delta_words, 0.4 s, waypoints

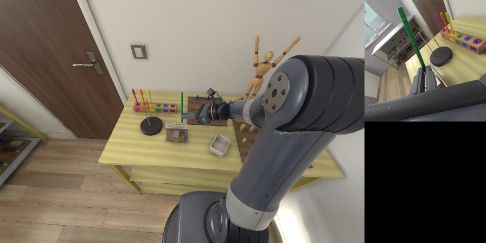R 10 461 421, -89 40 23, 36 30 88, 6. Base. Head 4 50. Camera 662, 0 77 64, 100 0 0

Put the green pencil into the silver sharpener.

R left 24 down 38 near 52 tipaway 18 ccw 7 tipleft 2 close 6 B500501500 E500499
